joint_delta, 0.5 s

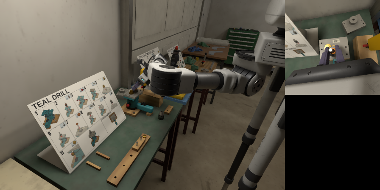R joints -54 96 95 124 125 77 -85, 768 -32 157, 59 8 -80, 15 -99 1, 19. Torso joints 669. Base. Camera 302 756 593, 41 -78 -47, -87 -49 5

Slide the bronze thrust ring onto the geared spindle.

R500497505500507498498513 B500500500
